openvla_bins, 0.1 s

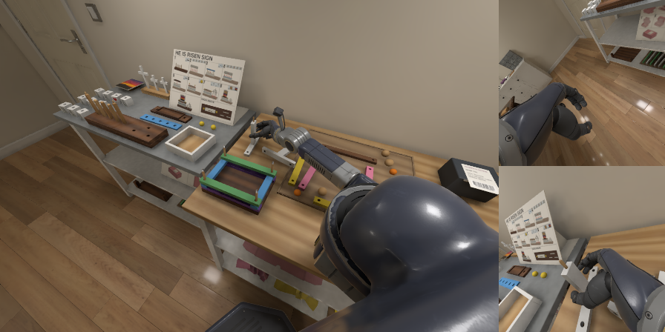R 23 -145 789, -82 10 56, 38 -64 67, 44, tips 15 17 124, 24 76 126, 7 76 125, -10 40 66, -21 40 59. L -538 292 274, 0 69 72, 70 52 -49, 32, tips 15 -23 124, 23 -70 125, 7 -70 125, -10 -40 66, -22 -39 59. Base. Head -34 46. Camera 544, 0 -69 -72

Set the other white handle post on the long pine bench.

131 127 125 128 128 128 118 128 128 128 128 128 128 128 128 128 128 128 128 128 127 129 128 128 128 128 128 128 86 128 128 128 128 128 128 128 128 128 128 128 128 128 128 128 128 128 128 128 128
